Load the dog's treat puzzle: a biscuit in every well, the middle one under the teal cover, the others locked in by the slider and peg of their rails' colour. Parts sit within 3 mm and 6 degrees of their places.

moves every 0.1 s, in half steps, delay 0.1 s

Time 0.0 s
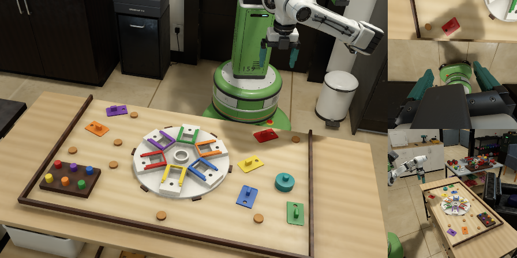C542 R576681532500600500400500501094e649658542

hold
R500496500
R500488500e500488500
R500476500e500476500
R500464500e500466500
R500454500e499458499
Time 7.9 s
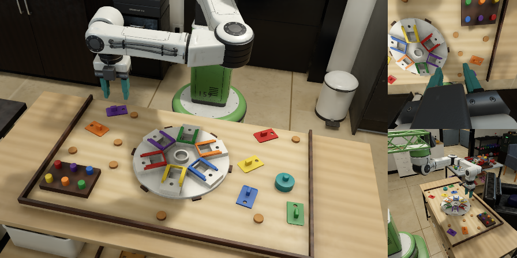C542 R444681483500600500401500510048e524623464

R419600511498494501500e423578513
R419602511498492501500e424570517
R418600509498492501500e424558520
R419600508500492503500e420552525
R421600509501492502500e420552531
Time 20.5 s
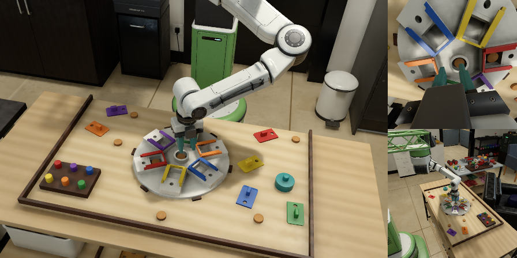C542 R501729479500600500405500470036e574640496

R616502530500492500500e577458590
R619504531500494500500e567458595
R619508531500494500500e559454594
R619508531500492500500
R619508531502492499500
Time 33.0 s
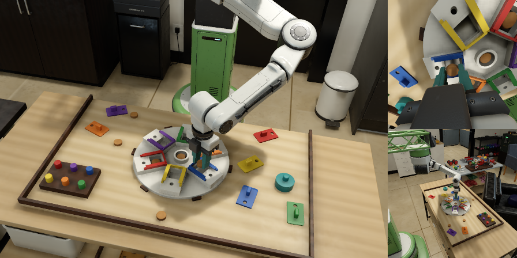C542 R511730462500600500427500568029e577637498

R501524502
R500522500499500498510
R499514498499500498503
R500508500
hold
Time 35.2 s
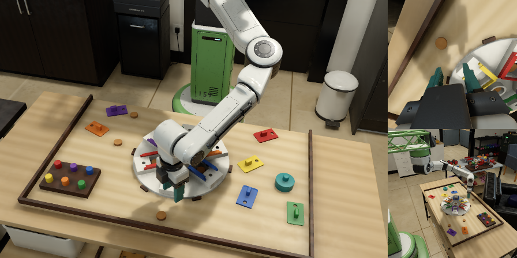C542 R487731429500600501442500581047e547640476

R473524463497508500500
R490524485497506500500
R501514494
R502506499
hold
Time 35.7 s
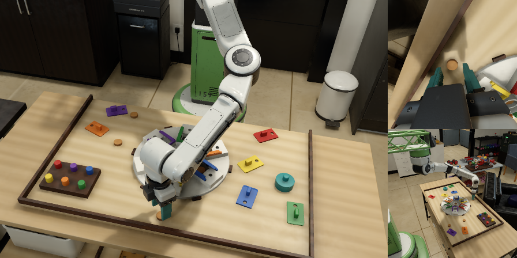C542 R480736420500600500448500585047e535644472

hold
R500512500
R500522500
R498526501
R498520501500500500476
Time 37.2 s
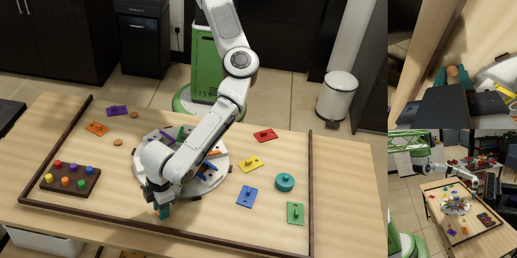C542 R480737421500600500455500589028e534646473

R516438559502548499500e562452507
R523470589502550499500e570470521
R528498606503550500500e569486529
R528510606503548500500e559492530
R523516594503542500500
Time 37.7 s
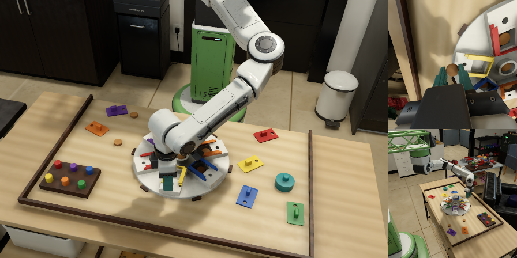C542 R486727440500600500498500600028e551636476

R520516576500534500500
R514512553500524500500
R508506532500516500500
R504502515
hold
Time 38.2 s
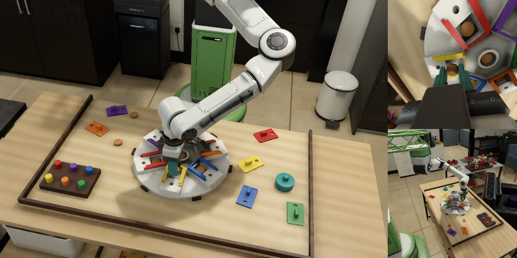C542 R489730456500600500523500597028e559636481

R498500501
hold
hold
R500508500
R500516500
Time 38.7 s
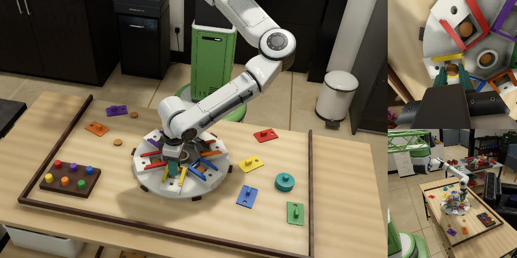C542 R489730456500600500523500597029e560636481

R500522500
R500522500500500500510
R500516500500500500503
R500508500
hold
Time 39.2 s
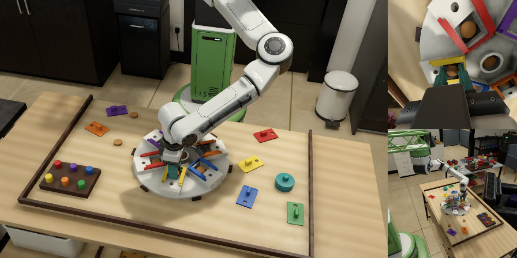C542 R489735456500600500522500597030e559639482

hold
hold
R500500500
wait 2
R500488500
R497478502500500500516e499482493
R483472514500494500500
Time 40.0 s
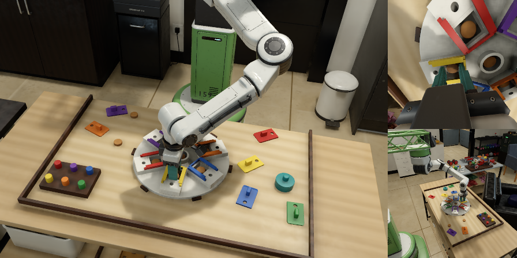C542 R489735456500600500523500597032e559639482

R462474530500488500500
R437482553500480500500
R415492567500472500500
R406498578500468500500e436534477
R406498578500466500500
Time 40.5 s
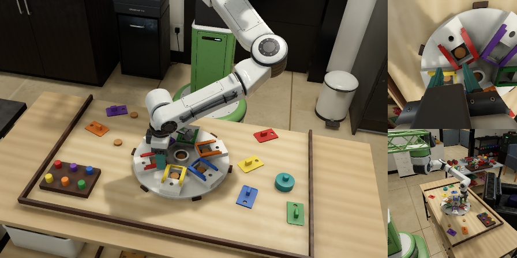C542 R477730466500600500509500600048e553640478

R406500578500466500500
R406504578500468500500
R405504576500468500500e411550494
R408508573500468500500e408548499
R421514565500470500500e418544506
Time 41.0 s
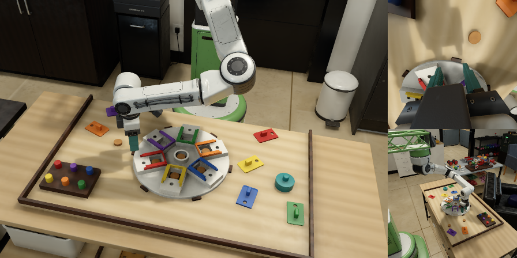C542 R452730486500600500478500598048e531652475

R437518553501476502500
R462522533501484502500
R483522514500490500500
R497514502
hold
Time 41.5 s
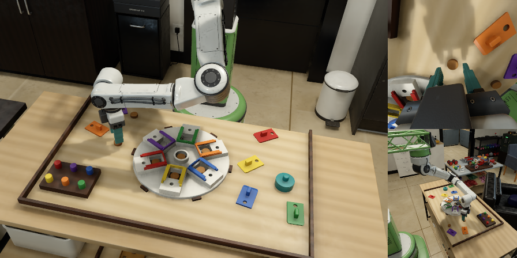C542 R438735498500600500460500592048e516662477

hold
R500500500
R500502500
R500512500
R501522502
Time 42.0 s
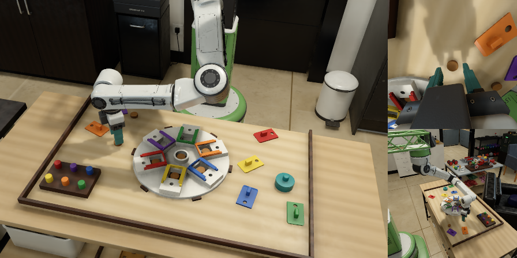C542 R438737498500600500460500592048e516662478

R500524503
R500520500500500500476
R500512500
R500506500
hold
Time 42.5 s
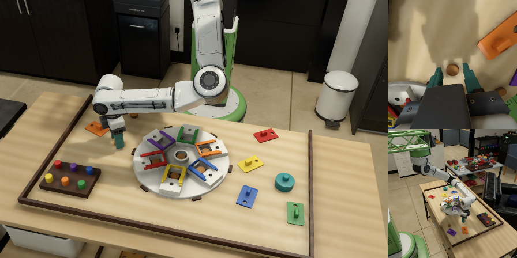C542 R438742498500600500460500591048e516664479

hold
hold
hold
hold
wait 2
R500484500500494500500
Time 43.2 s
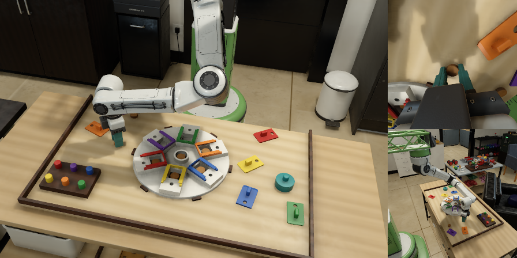C542 R438742498500600500460500592028e516664479

R503464500500490500500
R517436499500484500500e523478487
R536420494500478500500e543470486
R572440488500476500500e578474499
R601474486500476500500e608482517
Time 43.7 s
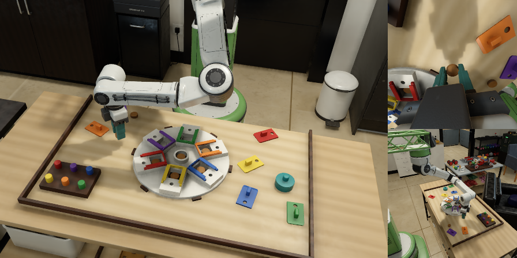C542 R441730497500600500449500586028e521661477

R616500485500474500500e622486531
R616510485502474499500
R602516487502478499500
R584516490499484498500
R557512495499488498500
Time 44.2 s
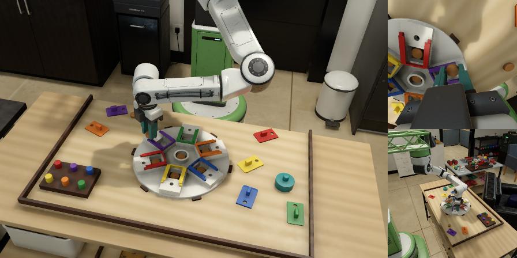C542 R469728494499600500431499573028e551656486

R536506497502492499500
R516502498
hold
hold
hold
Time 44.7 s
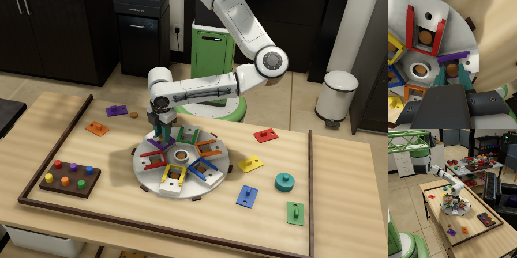C542 R478730493500600501427500568028e559655491

R502508499
R502516499
R502522499498500501500
R500522500498500501510
R498516501500500500503
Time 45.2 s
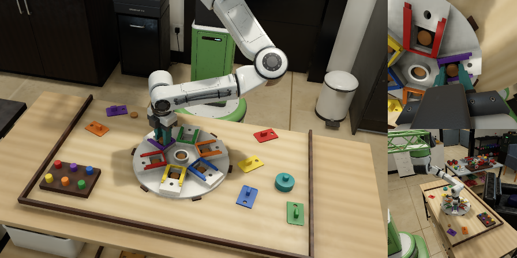C542 R479734492500600500427500568028e559656491

R498508501
hold
hold
hold
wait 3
R500488500
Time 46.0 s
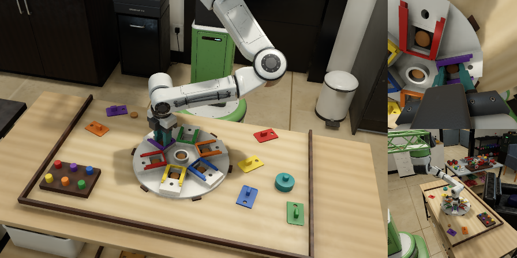C542 R478736492500600500427500569031e559657492

R500478503500500500517
R488474517500506500500
R474478538500514500500
R456488563500526500500e452512475
R442500584500534500500e428524470
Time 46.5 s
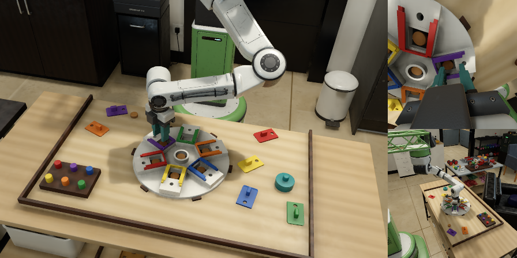C542 R476731496500600500430500572036e557656490

R437506594500538500500
R436508597500540500500
R436510597500540500500
R437512594500538500500
R445512582500534500500
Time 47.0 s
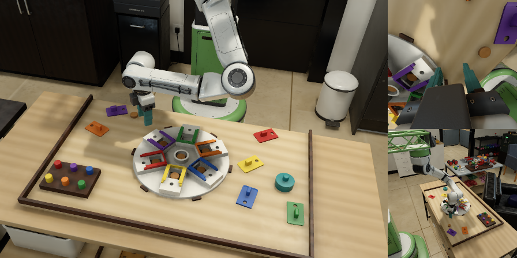C542 R460732520500600500459500591048e534665484

R455510566500528500500
R471512546500520500500
R483512526501512502500
R493508511
hold
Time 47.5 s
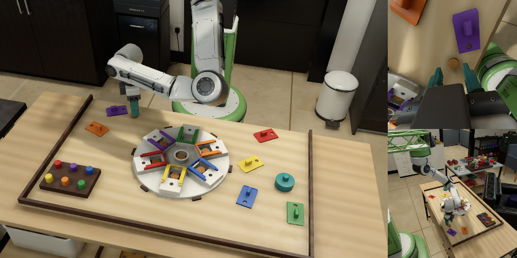C542 R449736536500600500481500598048e516673486

R500498500500500500500
hold
R500502500
R498512501
R496522501
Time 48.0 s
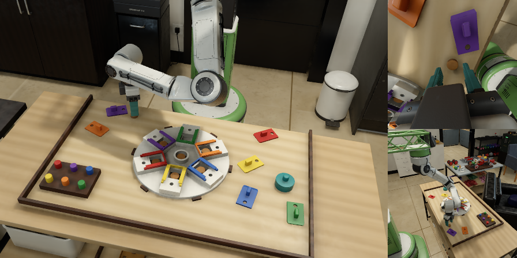C542 R449736536500600500481500598048e515673486

R497524500
R499520498500500500475
R499512498
R500506500
hold
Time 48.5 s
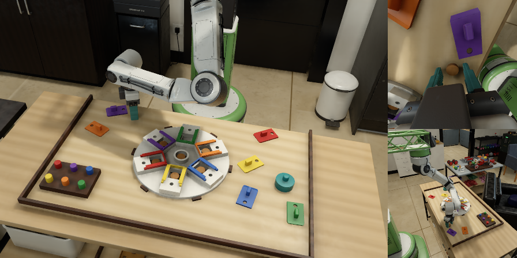C542 R448741536500600500481500598048e515674487

hold
hold
hold
hold
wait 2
R500484500500504500500
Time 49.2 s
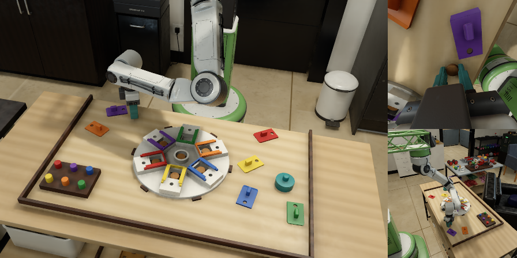C542 R448742536500600500481500598028e515674487

R503466498500508500500
R514440489500512500500
R529424479500514500500
R557438460500518500500
R579462442500518500500
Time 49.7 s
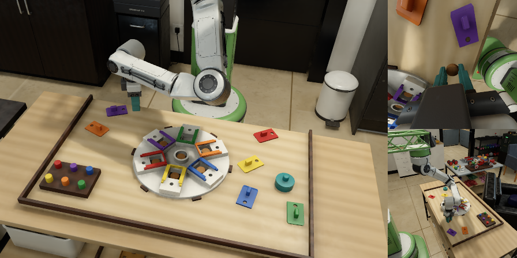C542 R453728533500600500491500600028e517669483

R591484435500518500500e603412469
R591496435499518498500
R593502434499518498500
R593504434502516499500
R592508432502516499500
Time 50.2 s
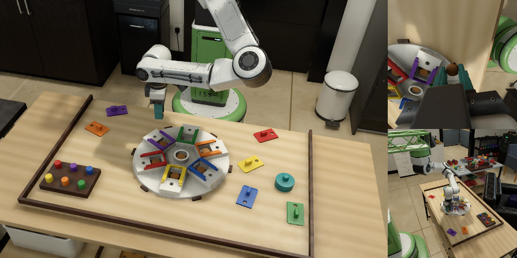C542 R477726516500600500508500600028e544646476

R590510433500518500500
R579512442500516500500
R565512453500512500500
R544512468500508500500
R525510483500506500500
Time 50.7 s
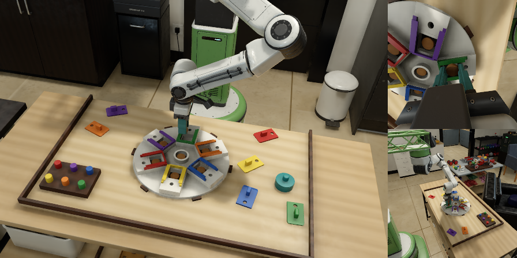C542 R498729500500600500521500598028e564625481

R509506493
hold
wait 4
R498500501
hold
hold
